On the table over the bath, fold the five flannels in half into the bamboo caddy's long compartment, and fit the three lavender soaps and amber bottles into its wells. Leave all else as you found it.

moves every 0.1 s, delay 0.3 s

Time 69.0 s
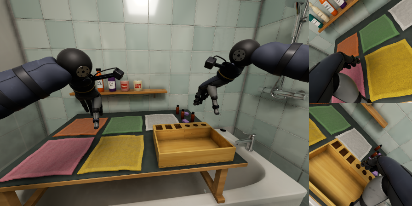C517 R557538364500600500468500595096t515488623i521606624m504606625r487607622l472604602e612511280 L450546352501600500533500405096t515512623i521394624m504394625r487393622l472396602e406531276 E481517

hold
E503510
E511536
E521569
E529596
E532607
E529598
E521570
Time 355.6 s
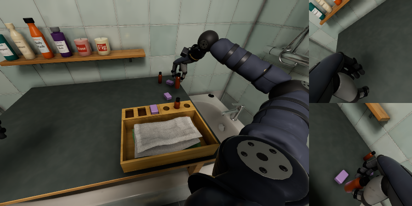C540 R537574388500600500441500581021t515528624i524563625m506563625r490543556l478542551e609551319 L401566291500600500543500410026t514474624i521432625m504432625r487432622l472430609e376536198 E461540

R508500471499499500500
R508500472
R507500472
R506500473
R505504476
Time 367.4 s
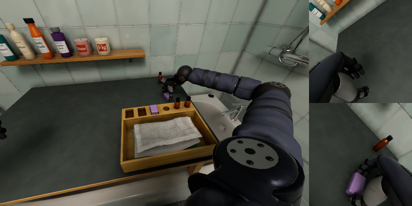C540 R525609400499600502461498592047t515515624i524577626m506577625r490540559l479540553e600558329 L401566291500600500543500410026t514474624i521432625m504432625r487432622l472430609e376536198 E461540

R500495499
R500490499r500501499l500501499
R500483500
R499478500
R497474497r499501499l500501500
R493472494500501500500
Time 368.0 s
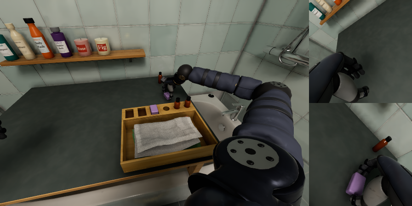C540 R525606400499600502461498592047t515515624i524577626m506577625r490541557l478541551e600557329 L401566291500600500543500410026t514474624i521432625m504432625r487432622l472430609e376536198 E461540

R489473490500503499500
R486475488500503499500e493498508
R485480486500503500500e494497506
R484485484500503500500e492498507
R483489481500503500500
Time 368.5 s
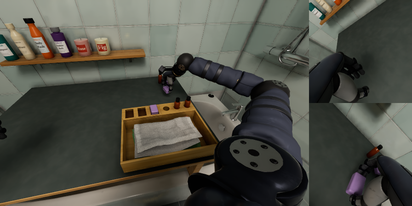C540 R521592397500600502463498593047t515515624i524577626m506577625r490542556l478542551e598556331 L401566291500600500543500410026t514474624i521432625m504432625r487432622l472430609e376536198 E461540

R481490479500503500500
R479491477500503500500
R479493476499503500500
R480495475499503500500
R481497475500503500500
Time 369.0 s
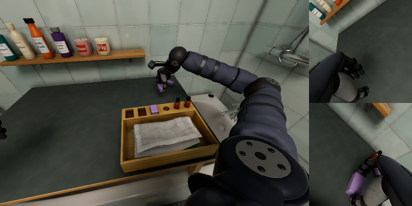C540 R512584387499600502469498595047t515515624i524577626m506577625r490542556l478542551e593556335 L401566291500600500543500410026t514474624i521432625m504432625r487432622l472430609e376536198 E461540

R482499475500503500500
R483500475500502500500
R483500475500502500500
R484500474499502500500e483499509
R484501473499502500500e482497509
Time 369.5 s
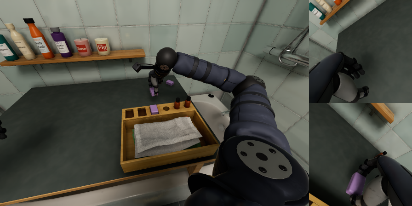C540 R501583373499600502474498597047t515515624i524577626m506577625r490542556l478542551e585557340 L401566291500600500543500410026t514474624i521432625m504432625r487432622l472430609e376536198 E461540

R485501473500503500500e480499509
R487502472500503500500
R489504472500502500500
R492507476500502499500
R494508482
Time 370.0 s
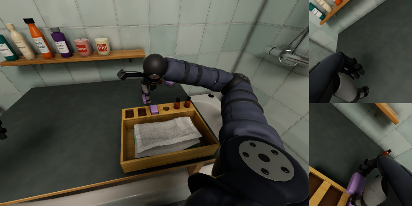C540 R493584358499600502479498598047t515515624i524577626m506577625r490542556l478542551e575558345 L401567291500600500543500410026t514474624i521432625m504432625r487432622l472430609e376536198 E461540

R497510490499501500500
R500510497
R501507500
hold
hold
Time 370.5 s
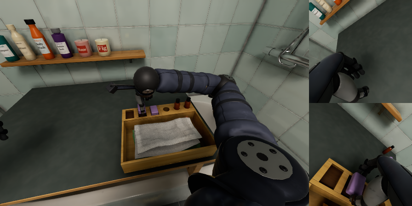C540 R489588349500600502482498598047t515515624i524577626m506577625r490542556l478542551e569561347 L401567291500600500543500410026t514474624i521432625m504432625r487432622l472430609e376536198 E461540

hold
hold
R500501501
R500503501
R500504501
R500504500
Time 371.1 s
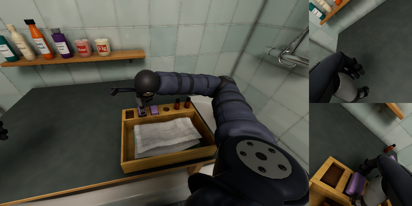C540 R489590349500600502482498598047t515515624i524577626m506577625r490542556l478542551e569561347 L401567291500600500543500410026t514474624i521432625m504432625r487432622l472430609e376536198 E461540

R500504500
R500503500
R500503500
R500504500
R500504499
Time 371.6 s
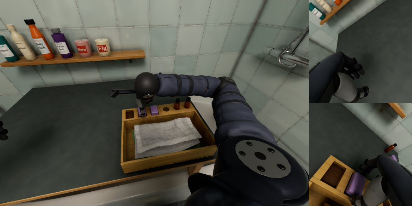C540 R489592349500600502482498598047t515515624i524577626m506577625r490542556l478542551e570562346 L401567291500600500543500410026t514474624i521432625m504432625r487432622l472430609e376536198 E461540

R500500500
hold
R500500500
hold
hold
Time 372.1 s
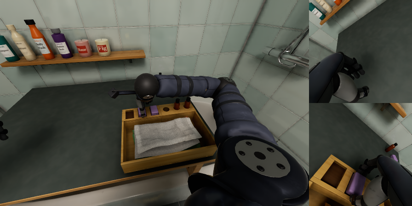C540 R489593349500600502482498598047t515515624i524577626m506577625r490542556l478542551e570562346 L401567291500600500543500410026t514474624i521432625m504432625r487432622l472430609e376536198 E461540

hold
Rt501512499i499494499m500495499r500501500
Rt500504500i500498500m500498500r500501500
R500499500t500499500i500501500m500501500r500499500
Rt500498500i500502500m500502500r500499500
Rt500497500i500503500m500503500
Rt500496500i500504500m500504500
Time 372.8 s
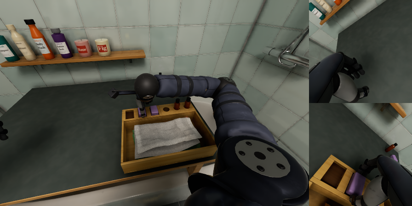C540 R489593349500600502482498598050t515513625i524577626m507578626r490543556l478542551e570562346 L401567291500600500543500410026t514474624i521432625m504432625r487432622l472430609e376536198 E461540

Rt500495500i500507500m500507500r500500503l501498502
Rr500499504l500499503
Rr500499507l500498505
hold
Rr500499504
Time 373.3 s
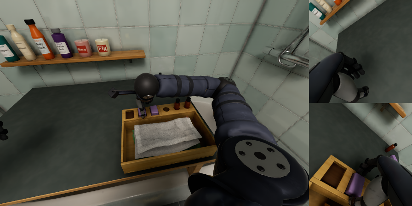C540 R489592349500600502482498598063t515508625i524585626m507585626r490541559l478541553e570562346 L401567291500600500543500410026t514474624i521432625m504432625r487432622l472430609e376536198 E461540

Rr500500502l501500502
Rr500500502
Rt500501500l501500502
hold
R500499500l500500501
R500494500
R500487500
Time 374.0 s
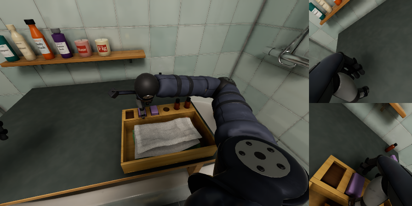C540 R489592349500600502482498598064t515507625i524586626m507586626r490540566l479539559e570562346 L401567291500600500543500410026t514474624i521432625m504432625r487432622l472430609e376536198 E461540

R501482503
R502481509500499500500t500499500i500501500
R505484521500498500500t500504500i500499500m500497500r500500499
R508488532500498500500t500501500m500498500r500500501
R511492536500498500500t500503500m500498500r500500499
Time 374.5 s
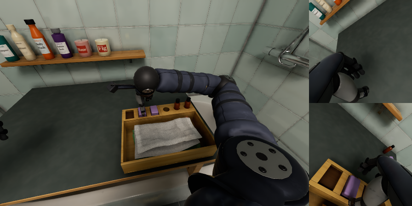C540 R490585351500600502481498598064t515508625i524586626m507586626r490540566l478539559e570560347 L401567291500600500543500410026t514474624i521432625m504432625r487432622l472430609e376536198 E461540

R512496535t500501500i500498500r500500501
R514498534500499500500t500503500i500499500m500498500r500500499
R515498534t500501500i500498500m500499500r500500501
R517499534500499500500t500503500m500498500r500500499
R517499534t500500499m500499500r500500501
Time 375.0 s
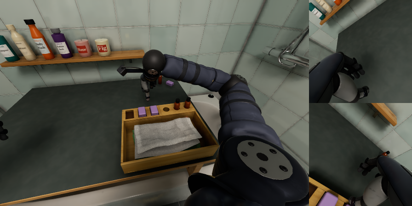C540 R495582369500600501478499598058t515511625i524584626m507583626r490540566l478539559e578558343 L401567291500600500543500410026t514474624i521432625m504432625r487432622l472430609e376536198 E461540

R516499535500499501500
R516499535t500499500
R515499535500499500500i500499500e504497498
R513500535t500501501i500500499m500499500r500500499e501495500
R511500535501499500500t500505500i500498500m500497499e496500502
